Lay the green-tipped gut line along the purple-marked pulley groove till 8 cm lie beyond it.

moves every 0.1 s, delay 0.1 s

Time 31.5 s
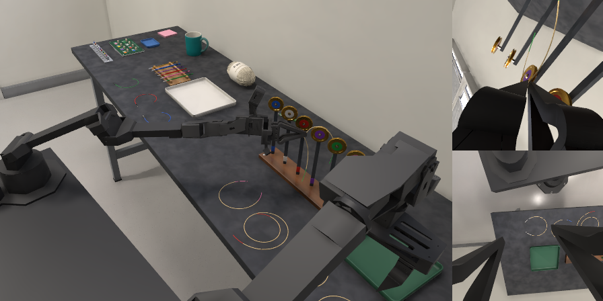C537 R546622335499600499435500576066 L549641453599499487512531594002

hold
hold
hold
hold
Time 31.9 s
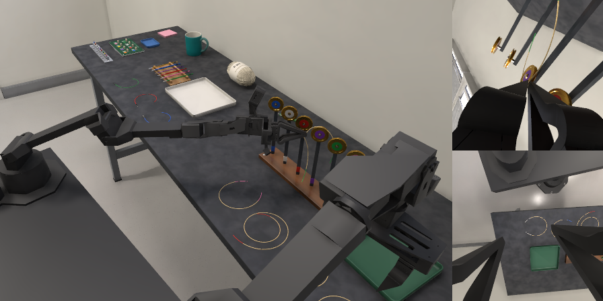C537 R546622335499600499435500576066 L549641453599499487512531594002

hold
hold
hold
hold
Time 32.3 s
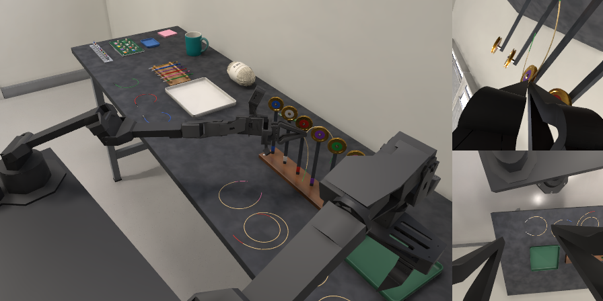C537 R546622335499600499435500576066 L549641453599499487512531594002

L497474501500500496500
hold
hold
L497473501499500495500
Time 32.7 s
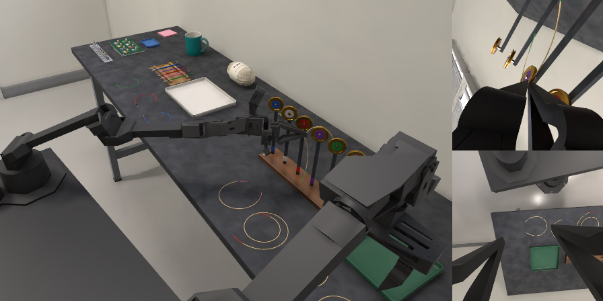C537 R546622335499600499435500576066 L549642453599500487512531594002

hold
L497473501499500495515
hold
hold
